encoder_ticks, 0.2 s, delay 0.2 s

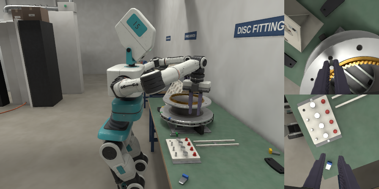R joints 116 52 -97 100 -72 100 -20, 444 -260 313, 0 0 -100, 93 -36 0, 30. L joints 112 64 -103 82 99 -97 -104, 484 436 264, 0 0 -100, 85 -53 0, 10. Torso joints 343. Base. Camera 283 -1162 665, -12 95 -28, 99 12 -1
3362,2634,942,3191,1229,3184,1825,30,3320,2772,872,2986,3171,940,865,10,343,0,0,2048

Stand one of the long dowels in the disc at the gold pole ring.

3362,2634,942,3191,1229,3184,1825,30,3292,2782,869,2991,3158,969,859,0,343,0,0,2048
